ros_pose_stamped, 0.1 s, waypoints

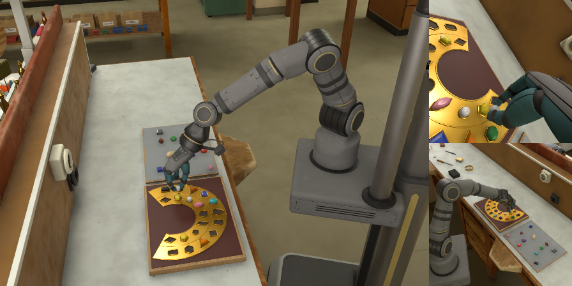R 474 275 54, 0 0 -100, 74 68 0, 2, tips 13 29 105, 13 51 105, 5 37 56. Base. Camera 154 1106 808, 20 -79 -57, -97 -23 -3
pose: {position: {x: 0.4737, y: 0.2753, z: 0.0536}, orientation: {x: 0.402, y: 0.915, z: -0.001, w: 0.001}}
gripper: {position: 0.0021}
thumb: {thumb_x: 0.0128, thumb_y: 0.0295, thumb_z: 0.1046}
index: {index_x: 0.0132, index_y: 0.0513, index_z: 0.1054}
middle: {middle_x: 0.0054, middle_y: 0.0370, middle_z: 0.0556}
base: {forward: 0.0000, left: 0.0000, turn_left: 0.000}

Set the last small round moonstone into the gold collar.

pose: {position: {x: 0.4129, y: 0.3650, z: 0.0497}, orientation: {x: 0.408, y: 0.913, z: 0.000, w: 0.001}}
gripper: {position: 0.0000}
thumb: {thumb_x: 0.0136, thumb_y: 0.0362, thumb_z: 0.1026}
index: {index_x: 0.0139, index_y: 0.0456, index_z: 0.1041}
middle: {middle_x: 0.0054, middle_y: 0.0370, middle_z: 0.0550}
base: {forward: 0.0001, left: -0.0001, turn_left: 0.000}
